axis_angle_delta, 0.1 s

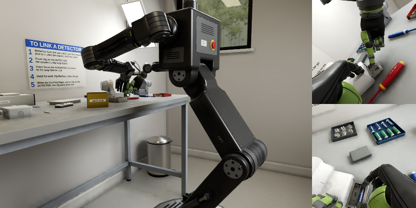R 593 -129 888, 2 68 -74, 85 -40 -35, 20, tips 14 22 125, 17 69 125, 7 45 62, -10 42 56, -22 42 51. L 536 -43 891, 32 -9 -94, -79 53 -32, 96, tips 15 12 123, 21 -102 125, 5 -107 125, -13 -107 122, -27 -103 103. Base. Camera -522 903 988, 64 -76 -12, -77 -64 -1

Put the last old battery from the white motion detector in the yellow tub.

right position: -0.1 0.0 0.3; rotation: 0.11 0.99 -0.04 1.3; gripper: 0.5; thumb: 0.3 2.8 -0.9; index: 0.2 -2.5 -0.9; middle: 0.0 -0.1 0.1; ring: 0.0 0.0 0.0; little: 0.1 -0.1 0.1
left position: -0.2 0.4 -1.4; rotation: 0.49 0.85 0.19 3.1; gripper: 8.7; index: 0.0 1.0 0.2; middle: -0.1 1.2 0.2; little: 0.0 -0.1 -0.1
base: 0.0 0.0 0.0
